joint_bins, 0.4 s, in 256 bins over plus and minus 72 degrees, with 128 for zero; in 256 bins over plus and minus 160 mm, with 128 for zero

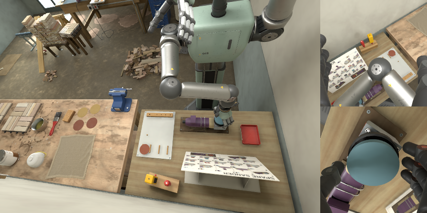R joints 92 1 -109 105 -71 -2 157, 381 50 113, -1 -1 -100, 80 60 -1, 86, tips 0 -54 145, 23 49 147, 0 50 147, -23 50 146. L joints 163 -1 -81 79 -78 24 -120, 388 -187 775, 69 -39 -61, -58 -80 -15, 126, tips 0 76 145, 23 -74 147, 0 -74 147, -23 -74 147. Torso joints 859. Base. Camera 824 -91 1087, -46 -24 -85, -12 97 -21

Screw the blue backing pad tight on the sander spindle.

131 126 125 128 131 131 99 170 128 129 128 128 128 128 128 128 128 128 127 128 128 128 128 128 128 128 128 255 128 128 128 128 128 128 128 128 128 128 128 128 128 128 128 128
